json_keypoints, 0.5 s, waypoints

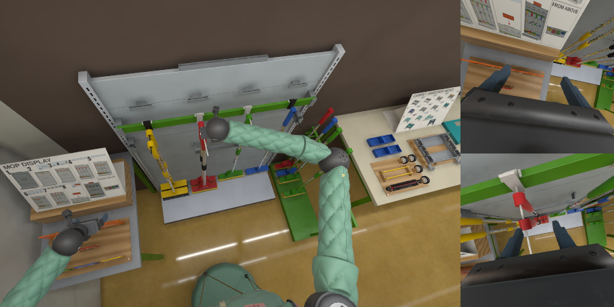R 834 -77 437, 43 -2 -90, -5 -100 0, 60. L 622 504 291, 51 -2 -86, -5 -100 0, 102. Base. Camera 339 67 1355, 37 -20 -91, -28 -95 9
{"right": {"points": [782.5, -75.2, 545.5, 836.0, -37.3, 437.3, 832.3, -117.0, 437.0]}, "left": {"points": [561.2, 506.3, 394.3, 619.1, 442.7, 290.7, 624.8, 564.5, 290.9]}, "base": [0.0, 0.0, 0.000]}

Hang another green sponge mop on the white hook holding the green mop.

{"right": {"points": [774.4, -273.4, 547.5, 827.7, -236.2, 439.2, 823.9, -315.1, 439.1]}, "left": {"points": [561.1, 506.4, 394.2, 619.0, 442.5, 290.7, 624.8, 564.8, 290.8]}}
